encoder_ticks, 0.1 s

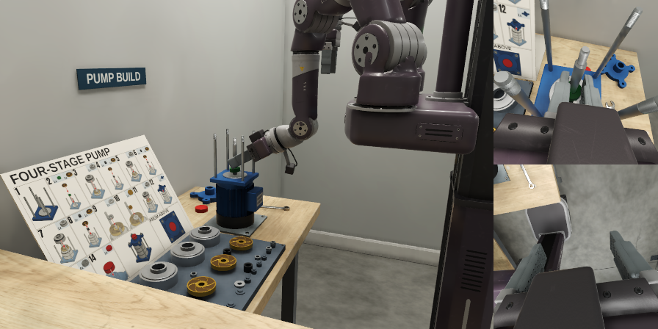R joints 25 -4 1 132 0 51 -29, 285 -296 1156, 1 0 -100, 6 -100 0, 94. L joints -36 26 71 84 39 -61 1, 454 49 907, 86 5 -50, 5 -100 0, 20. Torso joints 778. Base. Camera -24 996 1180, 41 -88 -26, -91 -42 0
2336,2001,2054,3550,2052,2628,1719,94,1634,2340,2861,3006,2490,1356,2058,20,778,0,0,2048

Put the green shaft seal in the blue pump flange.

2336,2003,2054,3548,2052,2630,1720,94,1637,2371,2864,2982,2484,1360,2063,20,778,0,0,2048
